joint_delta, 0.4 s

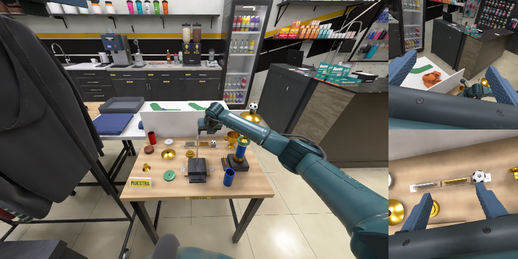R joints 67 27 -63 73 -135 75 46, 665 -177 145, 52 -2 -85, -7 -100 -2, 69. L joints 150 -15 137 78 116 93 -94, 576 163 637, 55 -83 -7, -84 -55 -3, 110. Torso joints 395. Base. Camera 116 -15 560, 81 -14 -57, -17 -99 0

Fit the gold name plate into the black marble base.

R487428478358466446509497 B500500500
